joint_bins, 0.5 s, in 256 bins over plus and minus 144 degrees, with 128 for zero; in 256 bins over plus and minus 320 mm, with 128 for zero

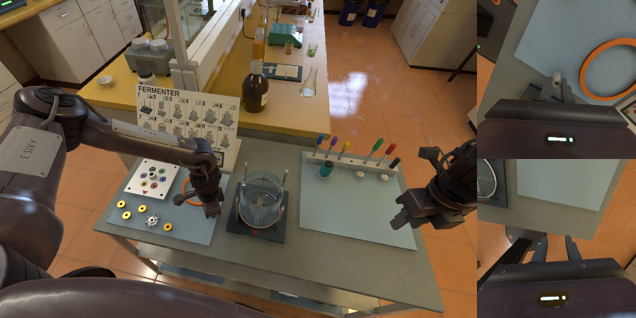R joints 120 59 -124 115 -76 10 122, 431 -280 272, 0 0 -100, 36 -93 0, 34. L joints 82 41 -122 97 -53 -10 90, 423 208 49, 0 0 -100, 82 58 0, 16. Torso joints 825. Base. Camera 129 22 750, 60 19 -78, 29 -96 0

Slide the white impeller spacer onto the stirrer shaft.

128 128 128 128 128 128 128 80 136 131 130 136 121 131 132 0 128 128 128 128
